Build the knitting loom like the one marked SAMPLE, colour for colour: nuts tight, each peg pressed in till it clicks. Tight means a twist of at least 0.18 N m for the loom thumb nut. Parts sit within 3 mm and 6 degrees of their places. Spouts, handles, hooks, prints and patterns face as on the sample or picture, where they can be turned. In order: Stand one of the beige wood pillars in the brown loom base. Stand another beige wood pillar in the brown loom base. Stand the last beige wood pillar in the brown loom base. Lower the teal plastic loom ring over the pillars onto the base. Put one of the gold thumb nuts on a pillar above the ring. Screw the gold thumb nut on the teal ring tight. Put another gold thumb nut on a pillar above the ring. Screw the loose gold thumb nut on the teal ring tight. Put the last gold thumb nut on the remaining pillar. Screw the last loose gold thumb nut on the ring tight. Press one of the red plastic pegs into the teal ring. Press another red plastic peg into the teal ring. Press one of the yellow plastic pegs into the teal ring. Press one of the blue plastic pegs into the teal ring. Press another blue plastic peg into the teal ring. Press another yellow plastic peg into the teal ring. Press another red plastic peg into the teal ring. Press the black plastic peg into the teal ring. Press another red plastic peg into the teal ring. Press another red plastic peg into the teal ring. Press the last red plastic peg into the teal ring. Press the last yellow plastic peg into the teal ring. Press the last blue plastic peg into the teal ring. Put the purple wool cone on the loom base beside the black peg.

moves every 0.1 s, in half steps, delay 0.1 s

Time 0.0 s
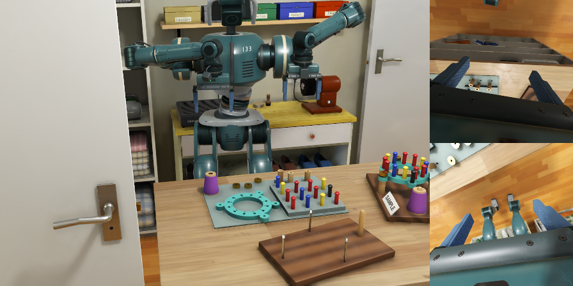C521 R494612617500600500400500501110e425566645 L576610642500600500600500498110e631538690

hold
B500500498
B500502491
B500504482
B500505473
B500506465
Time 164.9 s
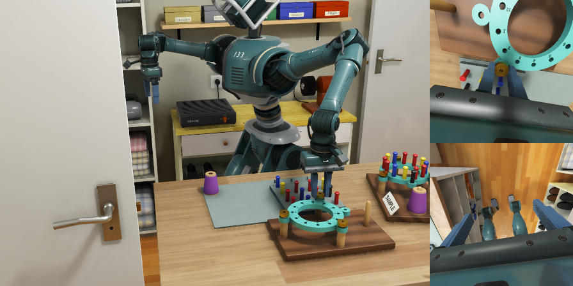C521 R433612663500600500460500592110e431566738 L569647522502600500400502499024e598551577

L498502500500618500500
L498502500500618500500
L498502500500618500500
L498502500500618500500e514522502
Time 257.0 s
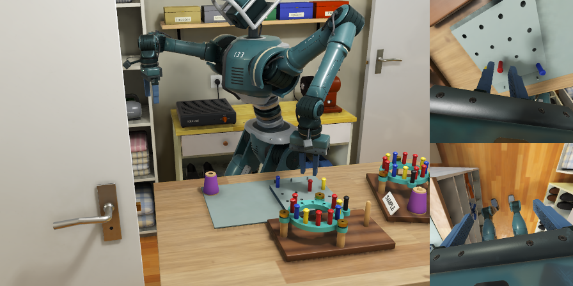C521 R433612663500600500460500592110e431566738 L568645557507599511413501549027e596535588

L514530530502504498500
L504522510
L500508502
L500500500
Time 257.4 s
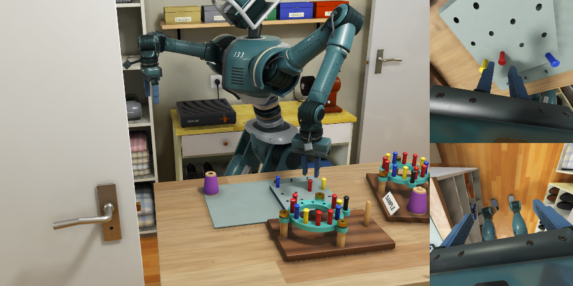C521 R433612663500600500460500592110e431566738 L571650563508599512414501551027e596534589

hold
L500502498
L500516498
L500530500
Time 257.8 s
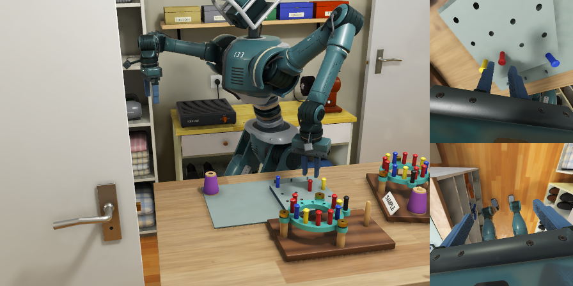C521 R433612663500600500460500592110e431566738 L571650563508599512414501551027e596534589

L500536500
L500534500
L500522500
hold
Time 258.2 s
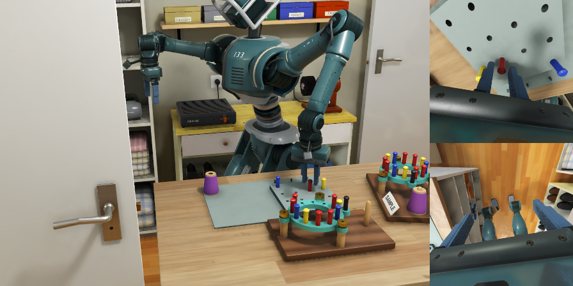C521 R433612663500600500460500592110e431566738 L571657563508599512414501551027e594537584

hold
L500500500500500500473
hold
hold
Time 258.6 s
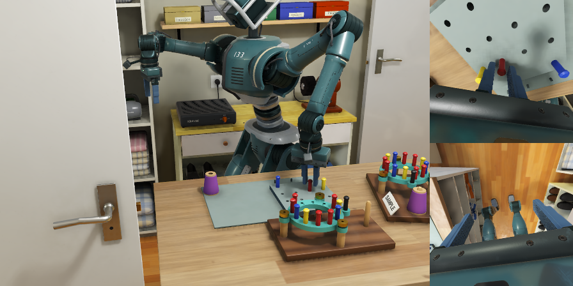C521 R433612663500600500460500592110e431566738 L571658563508599512414501551019e594538583

hold
hold
hold
L500480500e512492518
L500460496500498500500
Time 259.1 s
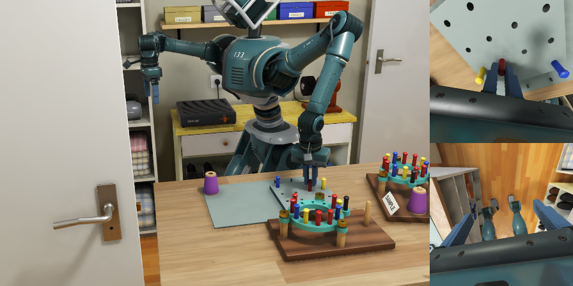C521 R433612663500600500460500592110e431566738 L571658563508599512414501551014e594538583

L500442474500488500500
L498438448500476500500
L498442420500470500500
L498448404500466500500
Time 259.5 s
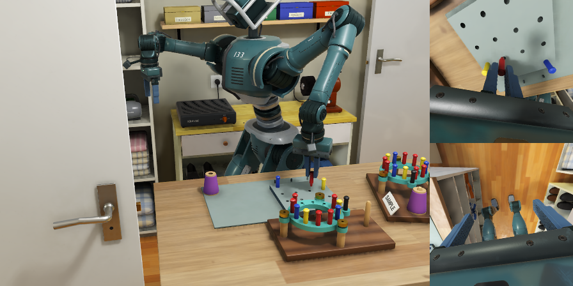C521 R433612663500600500460500592110e431566738 L571649559508599512411501546014e597535589

L498452398500464500500
L498454396500464500500
L498454396500466500500
L498460398500466500500
